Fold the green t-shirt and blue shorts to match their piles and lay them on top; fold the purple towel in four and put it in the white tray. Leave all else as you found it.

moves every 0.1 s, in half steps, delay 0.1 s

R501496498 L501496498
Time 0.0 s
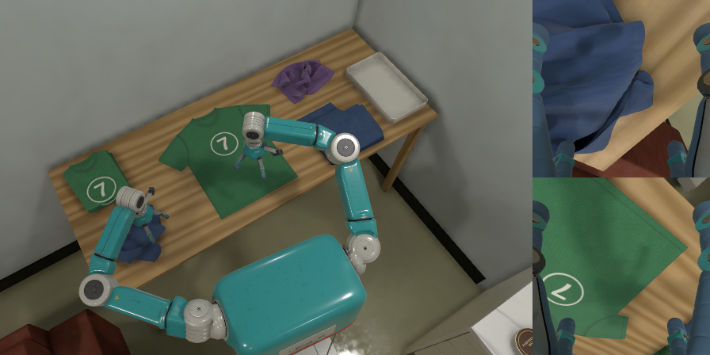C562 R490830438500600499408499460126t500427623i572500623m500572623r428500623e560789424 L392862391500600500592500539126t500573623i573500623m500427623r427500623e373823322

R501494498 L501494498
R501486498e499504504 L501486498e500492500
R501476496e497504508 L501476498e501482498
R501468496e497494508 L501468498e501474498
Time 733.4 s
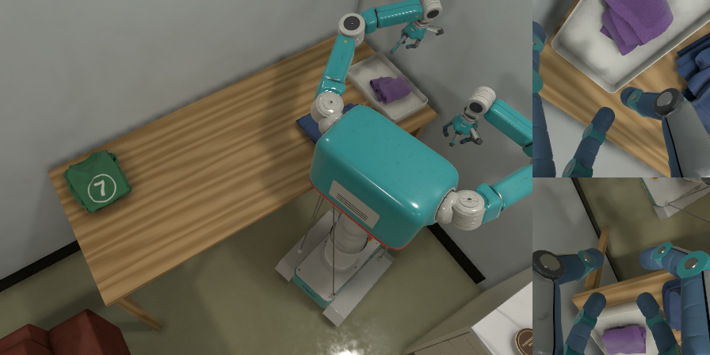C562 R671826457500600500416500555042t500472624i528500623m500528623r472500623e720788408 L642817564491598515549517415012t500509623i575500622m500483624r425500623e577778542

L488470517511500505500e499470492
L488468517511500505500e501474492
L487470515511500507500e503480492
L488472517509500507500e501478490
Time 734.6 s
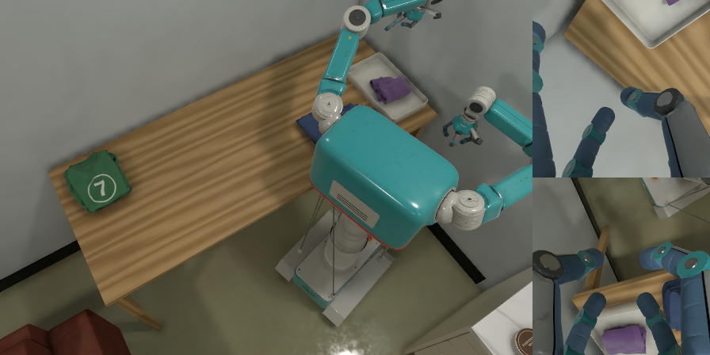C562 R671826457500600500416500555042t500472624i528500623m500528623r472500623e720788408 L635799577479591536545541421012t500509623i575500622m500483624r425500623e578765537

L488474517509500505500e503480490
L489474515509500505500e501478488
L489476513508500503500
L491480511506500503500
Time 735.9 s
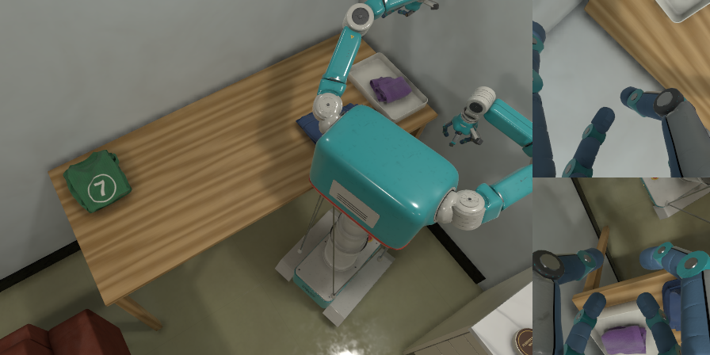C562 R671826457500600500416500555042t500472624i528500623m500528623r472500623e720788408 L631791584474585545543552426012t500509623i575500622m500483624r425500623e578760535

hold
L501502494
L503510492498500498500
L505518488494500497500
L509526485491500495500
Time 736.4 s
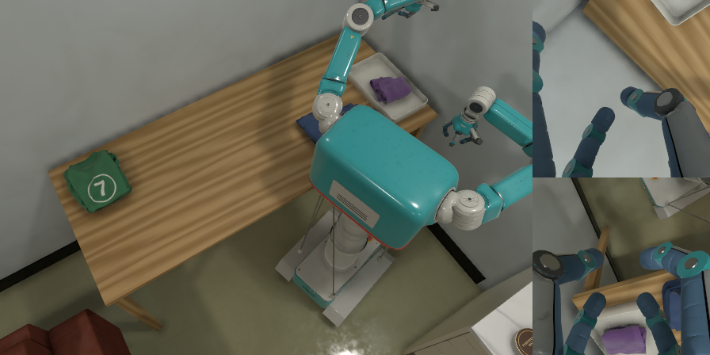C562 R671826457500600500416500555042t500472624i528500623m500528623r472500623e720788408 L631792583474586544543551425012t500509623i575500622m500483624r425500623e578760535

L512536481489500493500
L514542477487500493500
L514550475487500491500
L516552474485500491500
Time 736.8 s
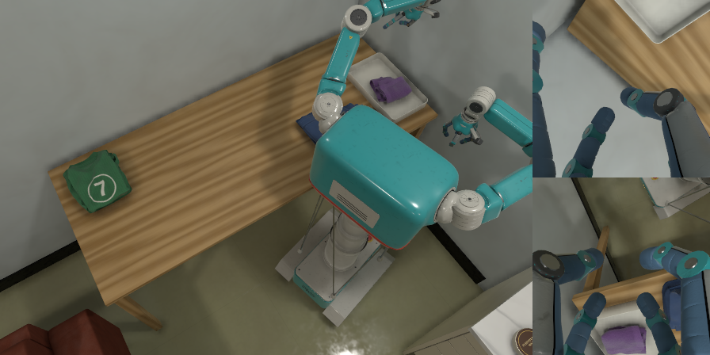C562 R671826457500600500416500555042t500472624i528500623m500528623r472500623e720788408 L634801579478591536545542421012t500509623i575500622m500483624r425500623e578764537

L516556474485500491500
L516556476485500491500
L516556476485500489500
L514556477485500489500
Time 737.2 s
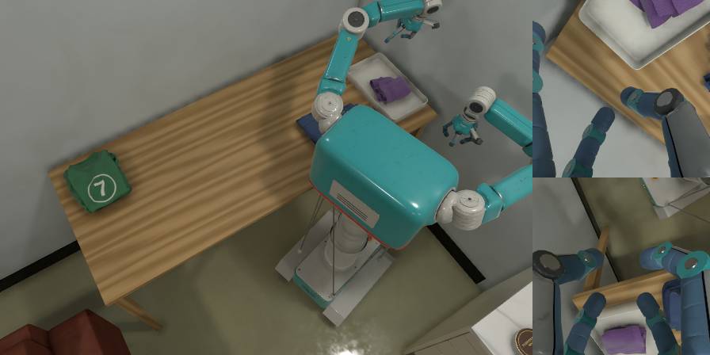C562 R671826457500600500416500555042t500472624i528500623m500528623r472500623e720788408 L638814574484595526548530417012t500509623i575500622m500483624r425500623e577769539

L512556479485500491500
L512556481483500491500
L514558479483500490500
L514558479483500490500
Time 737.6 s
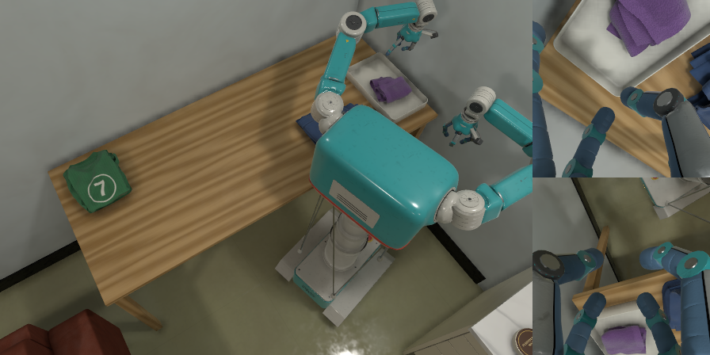C562 R671826457500600500416500555042t500472624i528500623m500528623r472500623e720788408 L642827569491599514549517415012t500509623i575500622m500483624r425500623e576776542

L512556481483500490500
L510558483485500489500
L511556485485500489500
L509550485485500491500
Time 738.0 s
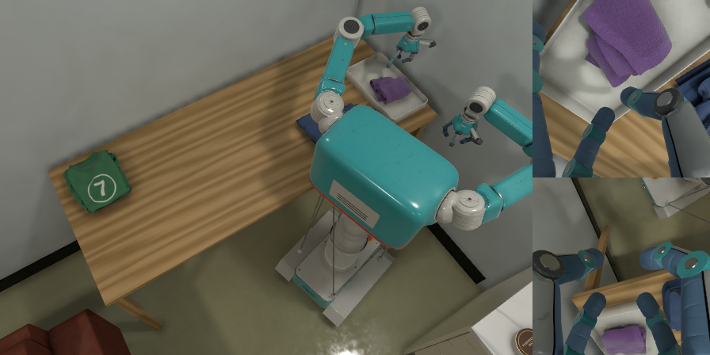C562 R671826457500600500416500555042t500472624i528500623m500528623r472500623e720788408 L645841565499600502550502413012t500509623i575500622m500483624r425500623e575784544

L507542487487500493500
L505534489491500493500
L503524494493500495500
L502516496496500496500
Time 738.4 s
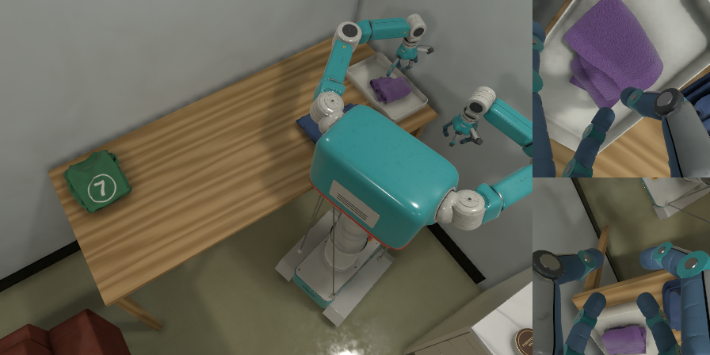C562 R671826457500600500416500555042t500472624i528500623m500528623r472500623e720788408 L647850562504600493550492414012t500509623i575500622m500483624r425500623e575790545

L502506496
hold
L498498498
hold
hold
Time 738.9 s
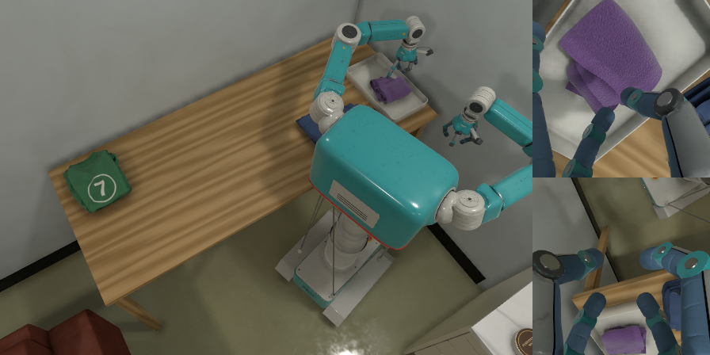C562 R671826457500600500416500555042t500472624i528500623m500528623r472500623e720788408 L647852562505600492550490414012t500509623i575500622m500483624r425500623e574792545

hold
Lt500516500m500492499
hold
hold
hold
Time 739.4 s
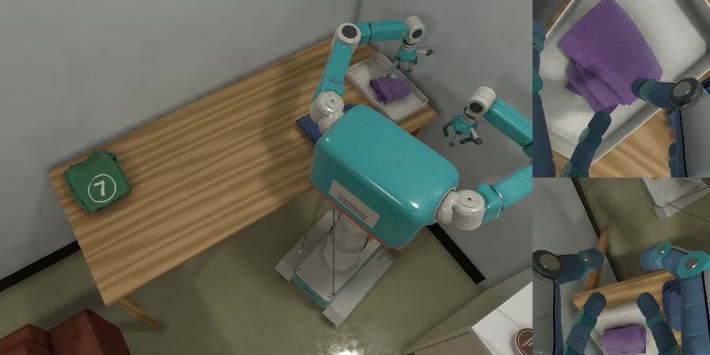C562 R671826457500600500416500555042t500472624i528500623m500528623r472500623e720788408 L647852562505600492550490414031t500522623i575500622m500477623r425500623e574792545

hold
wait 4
L498500500
L498502502498500500500
L496506504
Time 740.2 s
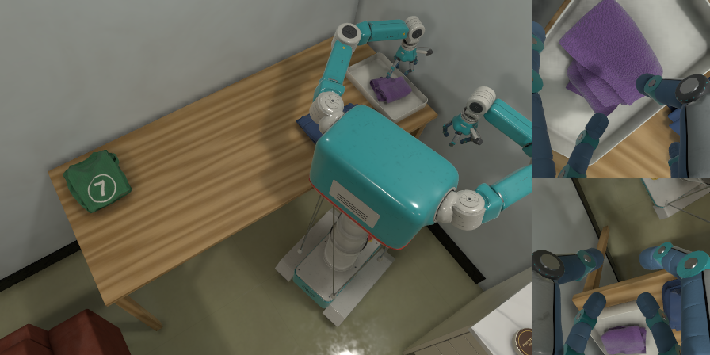C562 R671826457500600500416500555042t500472624i528500623m500528623r472500623e720788408 L647852562505600492550490414036t500525623i575500622m500475623r425500623e574792545

L497510506
L495514509
L493516509
L493520511
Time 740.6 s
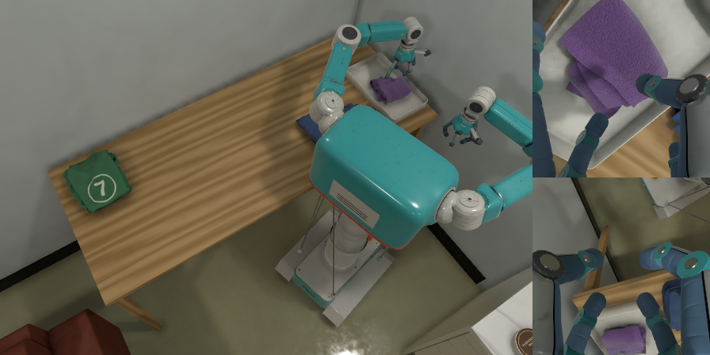C562 R671826457500600500416500555042t500472624i528500623m500528623r472500623e720788408 L646855564505599491550490414036t500525623i575500622m500475623r425500623e575794545

L493524513
L493524511
L495524509
L495524509500500498500
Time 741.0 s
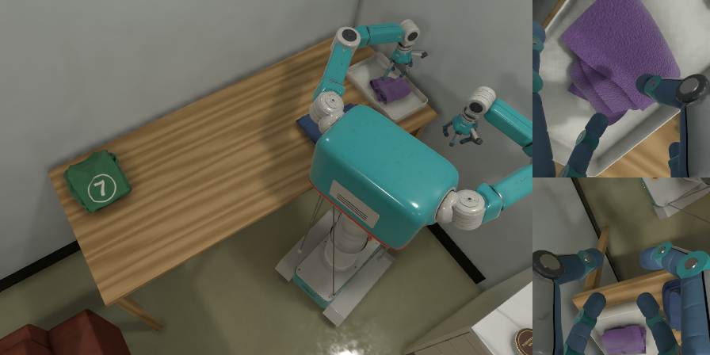C562 R671826457500600500416500555042t500472624i528500623m500528623r472500623e720788408 L645861566505599491550490414036t500525623i575500622m500475623r425500623e575797546

L495524509
L495524509
L495526507498500500500
L495526507
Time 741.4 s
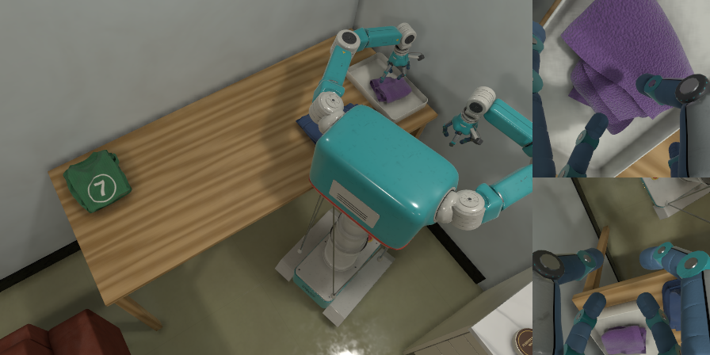C562 R671826457500600500416500555042t500472624i528500623m500528623r472500623e720788408 L644867568506599490550489414036t500525623i575500622m500475623r425500623e575800546

L496524504
L496524502
L496526502
L496526502
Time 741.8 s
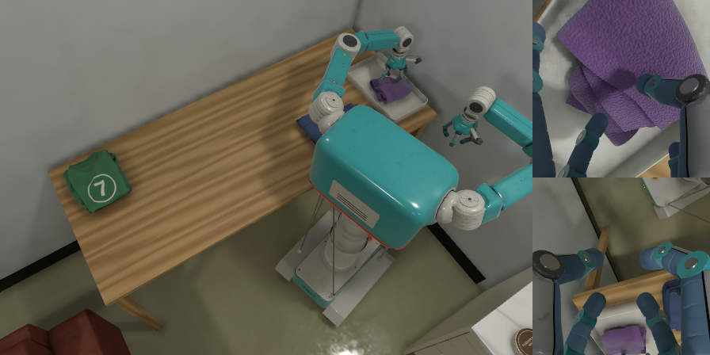C562 R671826457500600500416500555042t500472624i528500623m500528623r472500623e720788408 L644873569506599489550488414036t500525623i575500622m500475623r425500623e576804545

L496526502
L498524500
L498520500
L498516500
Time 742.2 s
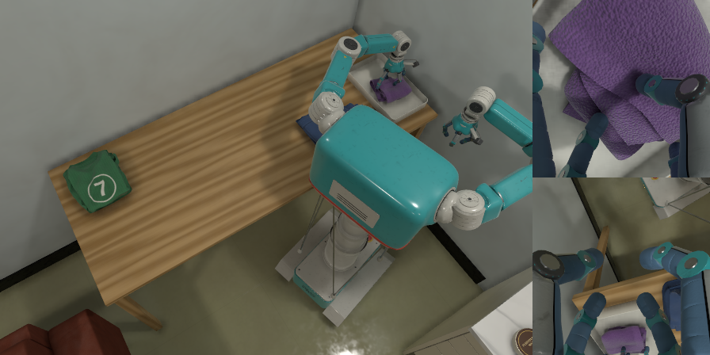C562 R671826457500600500416500555042t500472624i528500623m500528623r472500623e720788408 L643879570506599489550488414036t500525623i575500622m500475623r425500623e577807544

L498514500
L498510500
L500506498
L500502498
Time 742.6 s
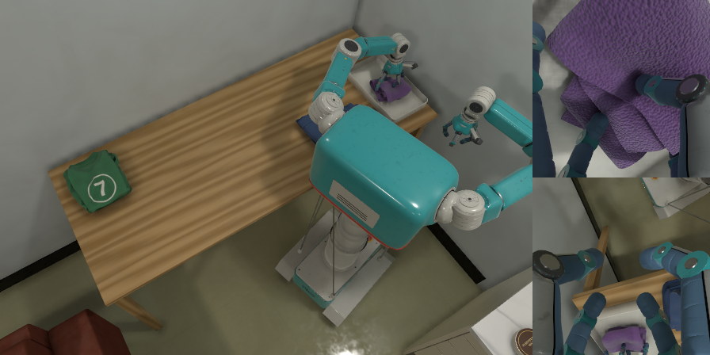C562 R671826457500600500416500555042t500472624i528500623m500528623r472500623e720788408 L643882570506599490550488414036t500524623i575500622m500475623r425500623e577809544

hold
hold
L500496498
L500490498
L500484498
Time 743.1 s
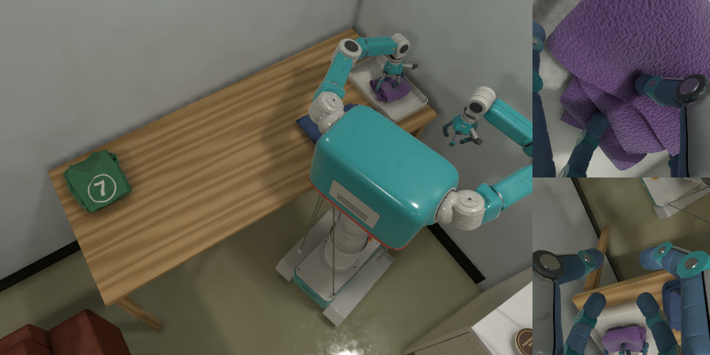C562 R671826457500600500416500555042t500472624i528500623m500528623r472500623e720788408 L643882570506599490550488414035t500524623i575500622m500476623r425500623e578809544

L498482498
L498484500
L498486500
hold
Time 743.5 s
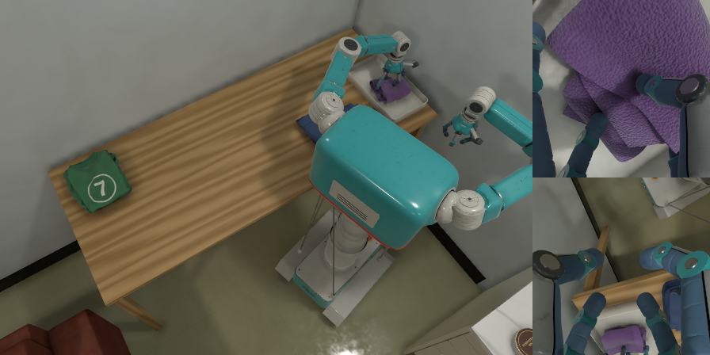C562 R671826457500600500416500555042t500472624i528500623m500528623r472500623e720788408 L643879570506599490550488414036t500525623i575500622m500475623r425500623e577808544

L500494498
hold
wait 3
Lt500510500
hold
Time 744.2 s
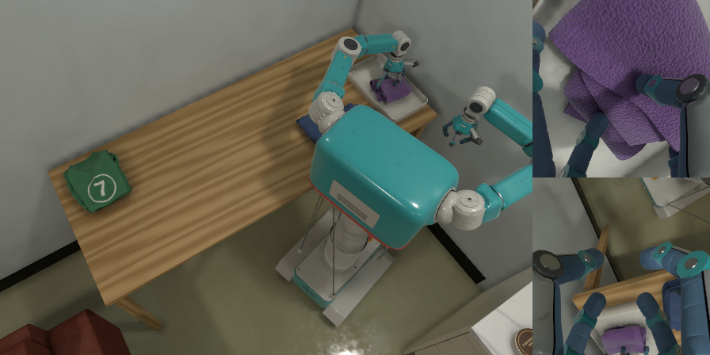C562 R671826457500600500416500555042t500472624i528500623m500528623r472500623e720788408 L643879570506599490550488414036t500525623i575500622m500475623r425500623e577807544

hold
hold
hold
hold
hold
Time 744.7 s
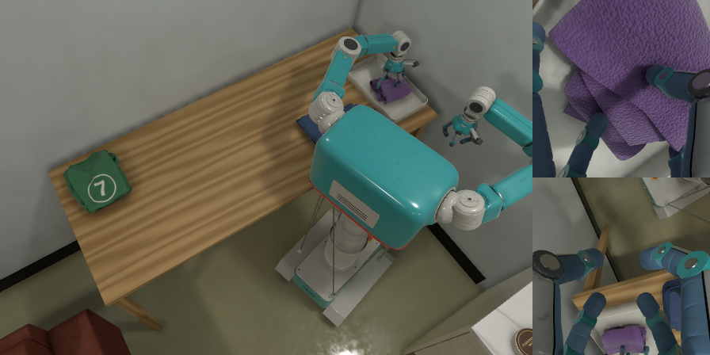C562 R671826457500600500416500555042t500472624i528500623m500528623r472500623e720788408 L643879570506599490550488414046t500535623i575500622m500475623r425500623e577807544

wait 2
L498500500
L498504500
L498508498
L498510498
L498510500
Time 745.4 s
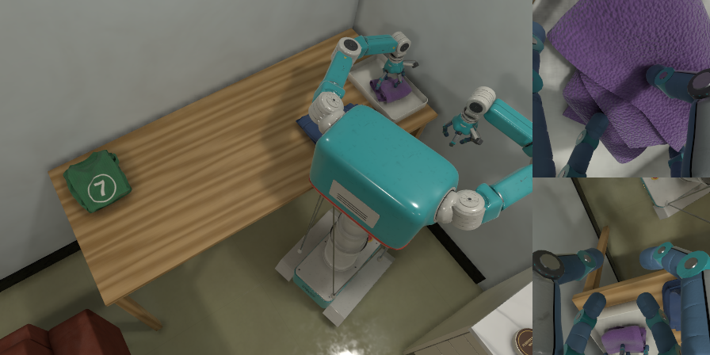C562 R671826457500600500416500555042t500472624i528500623m500528623r472500623e720788408 L643880570506599490550488414046t500534623i575500622m500475623r425500623e577808544

L498510500
L500508498
L500506498
hold
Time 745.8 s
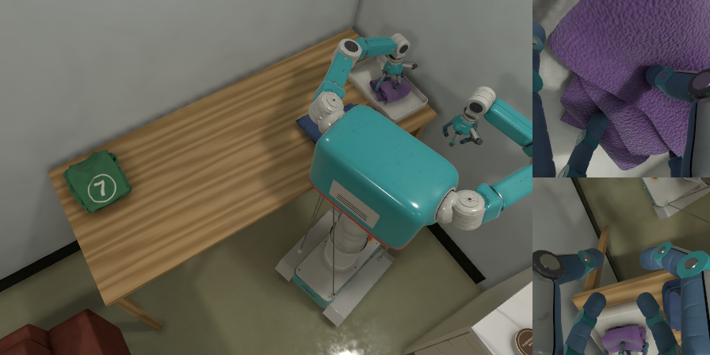C562 R671826457500600500416500555042t500472624i528500623m500528623r472500623e720788408 L643882570506599489550488414046t500534623i575500622m500475623r425500623e577810544

hold
hold
Lt500482500m500509501
Lt500485502m500514497
Lt500483501m500515496
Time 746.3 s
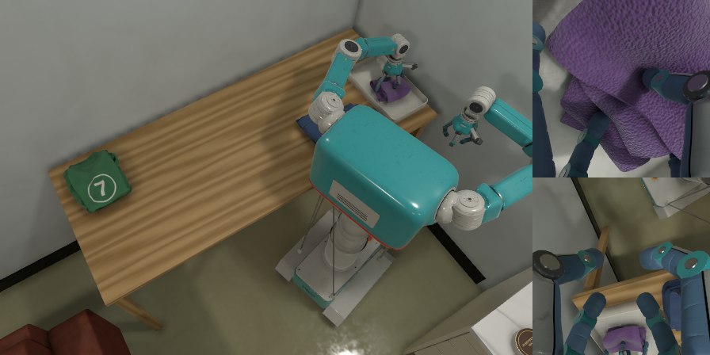C562 R671826457500600500416500555042t500472624i528500623m500528623r472500623e720788408 L643883570506599489550488414035t500527624i575500622m500478624r425500623e578810544

L498500500t500480496m500516493
Lt500478494m500515494
Lm500514494
Lm500515493
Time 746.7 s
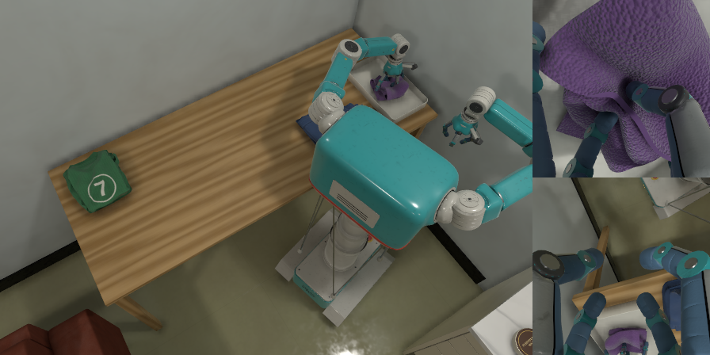C562 R671826457500600500416500555042t500472624i528500623m500528623r472500623e720788408 L643883570506599489550488414013t500514625i575500622m500487622r425500623e578810544

hold
Lm500516492
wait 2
L498496498m500516492
L500492498
L500488498502500502500m500516491
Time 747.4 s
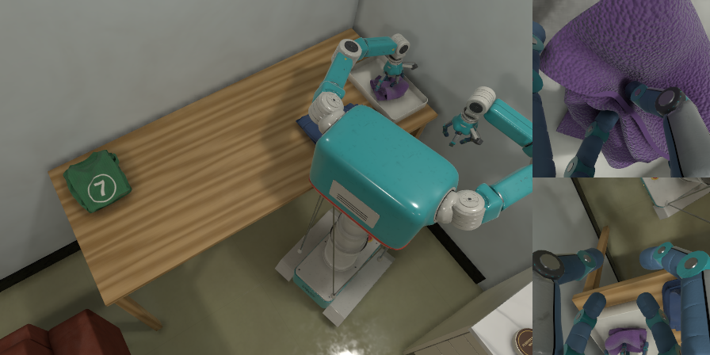C562 R671826457500600500416500555042t500472624i528500623m500528623r472500623e720788408 L643882570506599489550488414012t500514626i575500622m500488622r425500623e578810544

L500486496
L500482496504500502500
L500482496
L500482496
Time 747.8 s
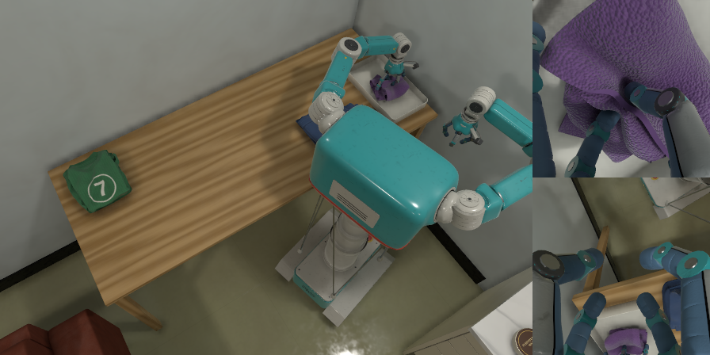C562 R671826457500600500416500555042t500472624i528500623m500528623r472500623e720788408 L644880570505600492550490414010t500513626i575500622m500490622r425500623e577808544

L498482496502500502500
L500484498
L500488498502500500500
hold
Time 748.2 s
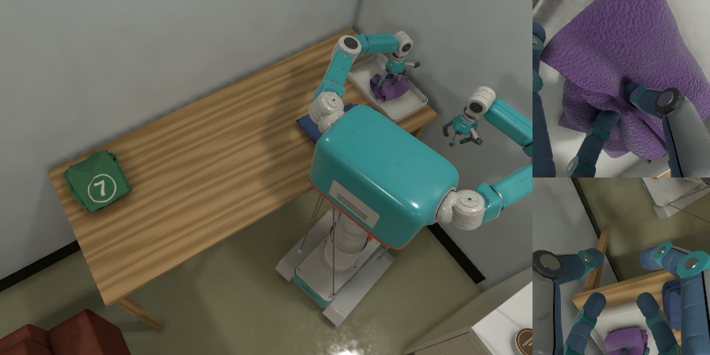C562 R671826457500600500416500555042t500472624i528500623m500528623r472500623e720788408 L643877569504600493550492414010t500513626i575500622m500490622r425500623e577806545

L500496498
hold
L500496498
hold
Lt500486493m500510497
Lt500480487m500517489
Lm500517489
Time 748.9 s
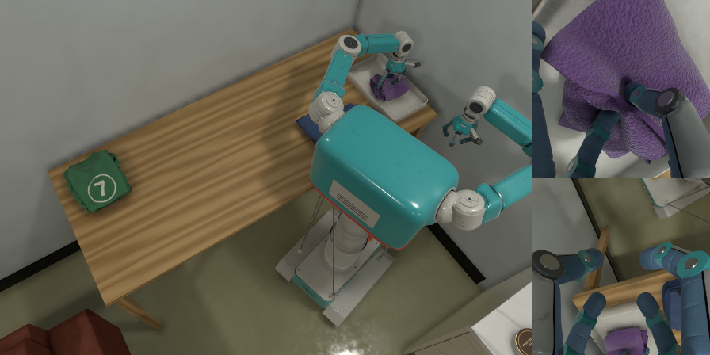C562 R671826457500600500416500555042t500472624i528500623m500528623r472500623e720788408 L644877569504600493550492414010t500513625i575500622m500489622r425500623e576806545

Lm500517489
Lm500518489
Lm500517489
hold
hold
Lm500517490
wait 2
L500494498
L500490496
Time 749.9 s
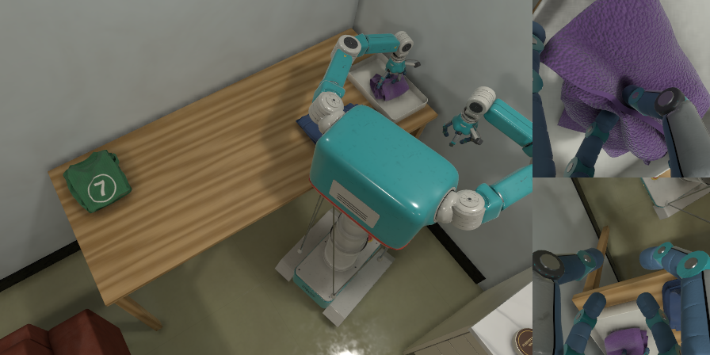C562 R671826457500600500416500555042t500472624i528500623m500528623r472500623e720788408 L644877569504600493550492414008t500510624i575500622m500489621r425500623e576806545

L499486494502500500500e498484502
L499482492502500502500
L501476492502500502500
L503474490502500502500
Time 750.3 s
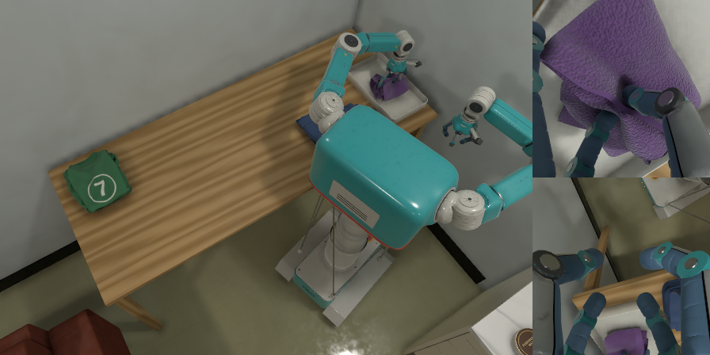C562 R671826457500600500416500555042t500472624i528500623m500528623r472500623e720788408 L644874568503600494550493414008t500510624i575500622m500489621r425500623e576803545

L503474490
L501472490502500502500
L501472490502500502500m500517490
L503474490504500502500
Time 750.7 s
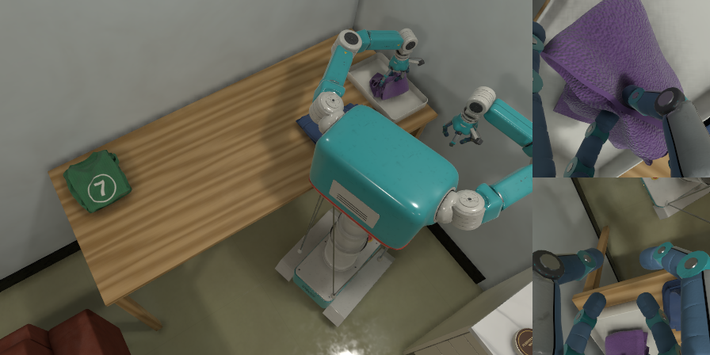C562 R671826457500600500416500555042t500472624i528500623m500528623r472500623e720788408 L644869566502600496550495414008t500510624i575500622m500489621r425500623e576800545

L503474490
L501474490502500502500
L501474490502500502500m500517490
L503474490
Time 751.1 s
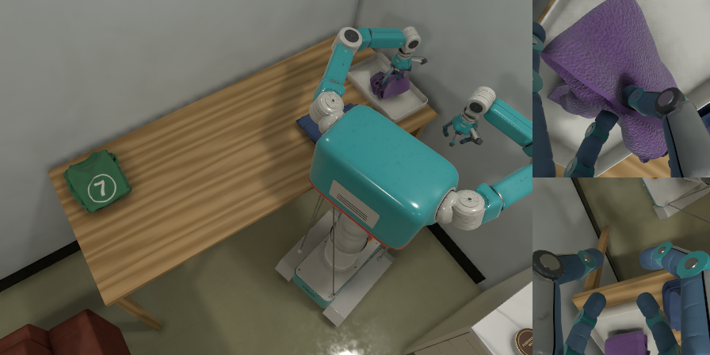C562 R671826457500600500416500555042t500472624i528500623m500528623r472500623e720788408 L645864564501600498550498414008t500510624i575500622m500488621r425500623e576797545

L503476490502500500500
L501480492502500502500
L499484494
L501488494
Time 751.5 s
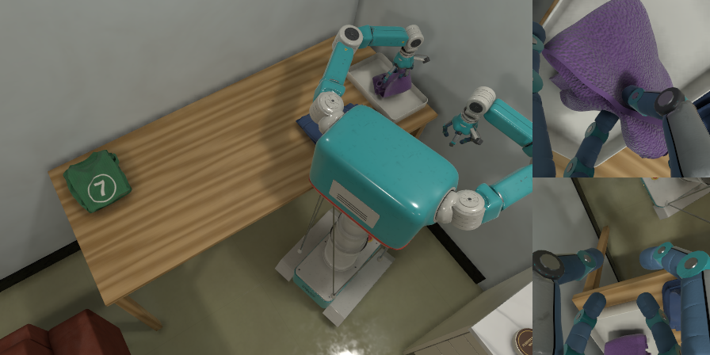C562 R671826457500600500416500555042t500472624i528500623m500528623r472500623e720788408 L646860563500600500550500414009t500510624i575500622m500488621r425500623e576794545

L500492496
hold
hold
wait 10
L502496496
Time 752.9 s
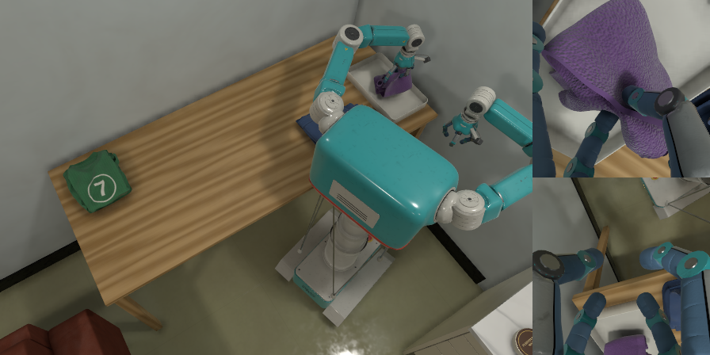C562 R671826457500600500416500555042t500472624i528500623m500528623r472500623e720788408 L646859562500600500550500414009t500510624i575500622m500488621r425500623e576793545

L503496492
L505496486
L506496481
L510496479
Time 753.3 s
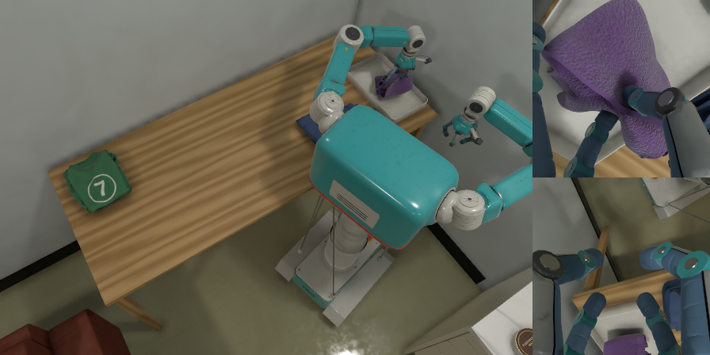C562 R671826457500600500416500555042t500472624i528500623m500528623r472500623e720788408 L647859560500600500550500413009t500510624i575500622m500488621r425500623e577793545

L512496477
L512498473
L513498471
L513496471
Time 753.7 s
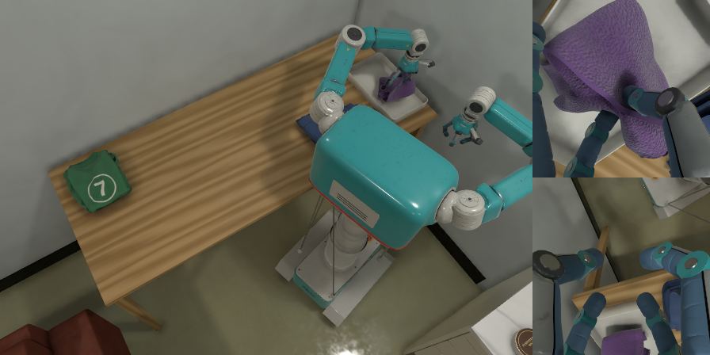C562 R671826457500600500416500555042t500472624i528500623m500528623r472500623e720788408 L649859555500600500550500414009t500510624i575500622m500488621r425500623e578793544

L515496470
L513498471
L512498473
L510498475
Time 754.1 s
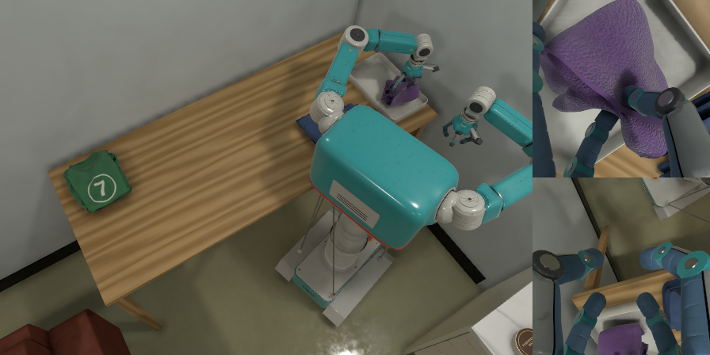C562 R671826457500600500416500555042t500472624i528500623m500528623r472500623e720788408 L653860549500600500550500413009t500510624i575500622m500488621r425500623e581793543

L508500479
L507500483
L505500488
L501504490500500498500
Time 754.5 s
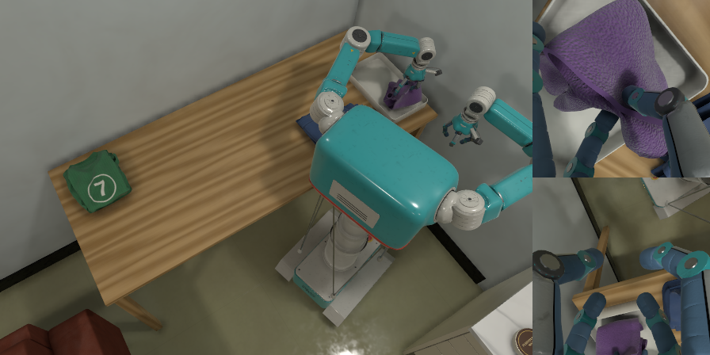C562 R671826457500600500416500555042t500472624i528500623m500528623r472500623e720788408 L655860545500600500550500414009t500510624i575500622m500488621r425500623e583793542

L499510492498500496500
L498520496494500497500
L498528498494500497500
L496528502491500495500
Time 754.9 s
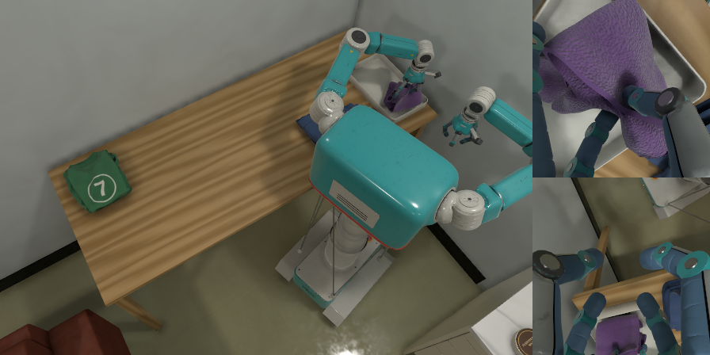C562 R671826457500600500416500555042t500472624i528500623m500528623r472500623e720788408 L655864544502600497550496414008t500510624i575500622m500488621r425500623e582795543

L495522507491500495500
L491518513491500495500
L488518517489500493500
L484518522489500493500
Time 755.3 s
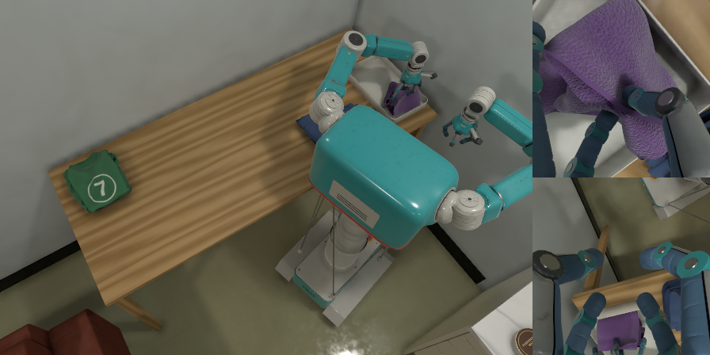C562 R671826457500600500416500555042t500472624i528500623m500528623r472500623e720788408 L654869546505599490550489414008t500510624i575500622m500489621r425500623e580800544

L482516524491500493500
L484516522491500495500m500516491
L486514521489500495500
L486514521489502493500
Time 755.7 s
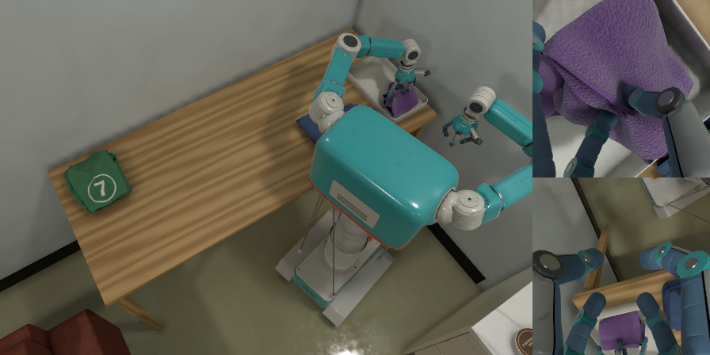C562 R671826457500600500416500555042t500472624i528500623m500528623r472500623e720788408 L651874551510598483549480415008t500510624i575500622m500489621r425500623e576804545

L486514519491500493500
L488514517491500495500
L489512515491500495500
L491508513494500497500
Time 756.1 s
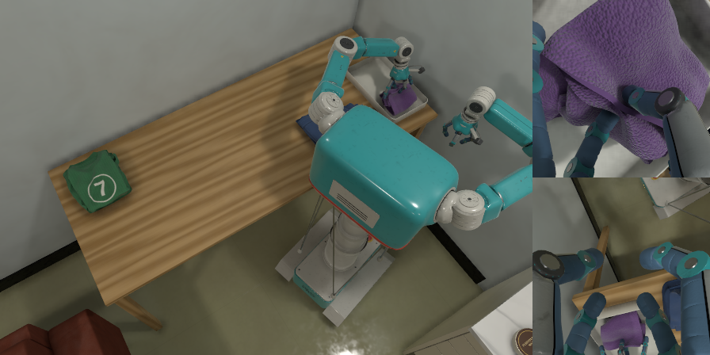C562 R671826457500600500416500555042t500472624i528500623m500528623r472500623e720788408 L648877555514596476548472417008t500510624i575500622m500489621r425500623e574808545

L489506513494500497500
L491506509
L493504507496500498500
L497502506496500498500
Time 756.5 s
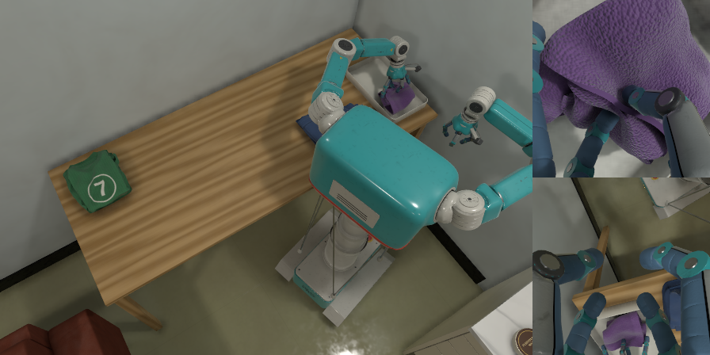C562 R671826457500600500416500555042t500472624i528500623m500528623r472500623e720788408 L647879558516595472547468418008t500511624i575500622m500489621r425500623e573810545

L496502504498500498500
hold
hold
hold
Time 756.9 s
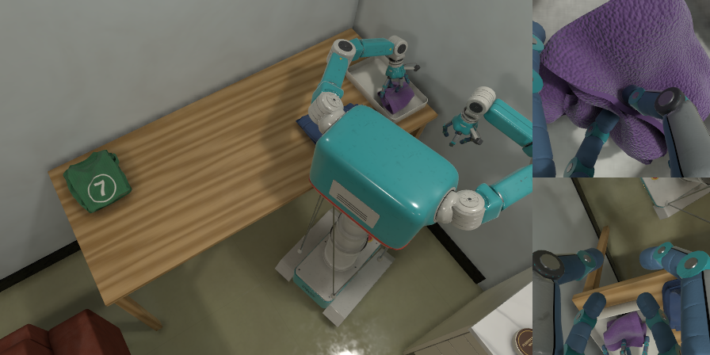C562 R671826457500600500416500555042t500472624i528500623m500528623r472500623e720788408 L646880558517594471547466419008t500510624i575500622m500489621r425500623e573811545

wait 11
Lt500508499
hold
Lm500515491
Lm500511493
hold
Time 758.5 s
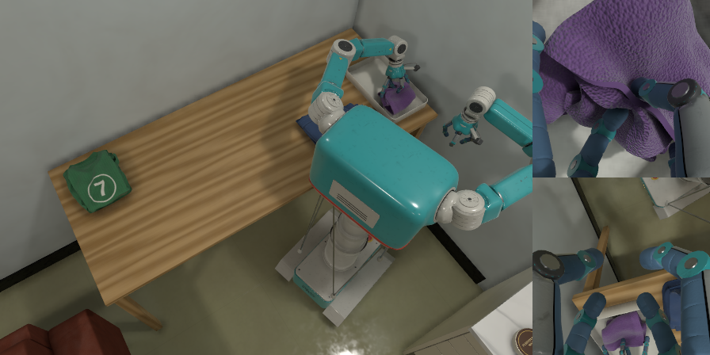C562 R671826457500600500416500555042t500472624i528500623m500528623r472500623e720788408 L646880558517594471547466419008t500520624i575500622m500499616r425500623e573811545

hold
hold
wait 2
Lt500508499m500499503
hold
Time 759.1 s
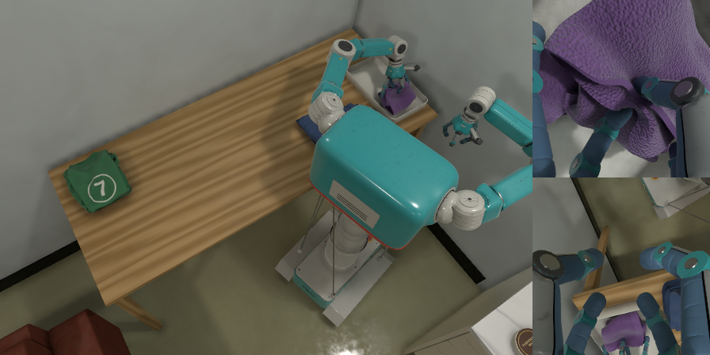C562 R671826457500600500416500555042t500472624i528500623m500528623r472500623e720788408 L646880558517594470547466419007t500522624i575500622m500502614r425500623e573811545

hold
hold
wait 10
Lt500502500m500487506
Lm500489502
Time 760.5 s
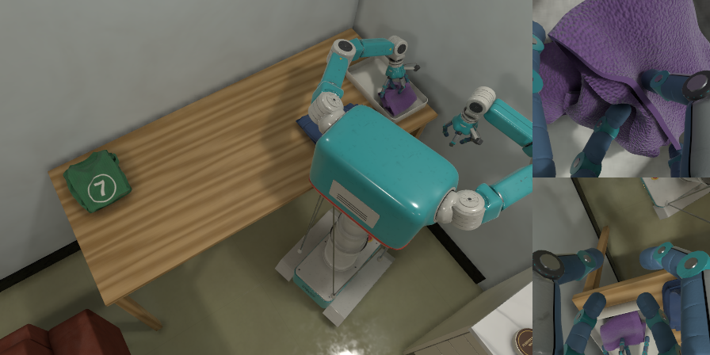C562 R671826457500600500416500555042t500472624i528500623m500528623r472500623e720788408 L646880558517594471547466419016t500530623i575500622m500501618r425500623e573811545

Lm500489502
Lm500489501
Lm500486503
hold
